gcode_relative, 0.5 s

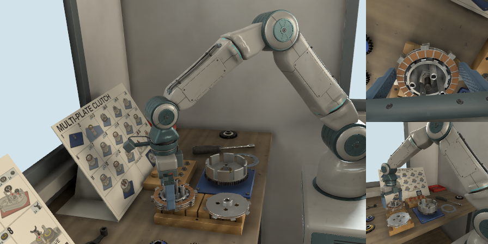R 522 259 887, 0 0 -100, 44 -90 1, 107. Base. Camera 230 1056 1402, 27 -90 -35, -96 -26 -6

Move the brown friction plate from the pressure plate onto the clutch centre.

G91 G1 X0.4 Y-1.3 Z2.4 A-0.3 B0.2 C-3.5 S101.5
